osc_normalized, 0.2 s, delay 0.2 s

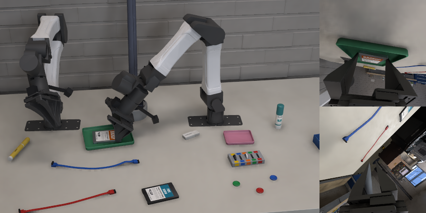R 282 -248 156, 73 23 -65, 18 84 51, 17. L 148 -61 18, 6 -64 -77, 99 11 -1, 75. Camera 1703 4 1104, -85 5 -53, 5 100 0

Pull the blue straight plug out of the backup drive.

[0.000, 0.000, 0.000, 0.000, 0.000, 0.000, 0.56, 0.001, 0.004, 0.118, -0.026, -0.005, 0.001, -1.00]
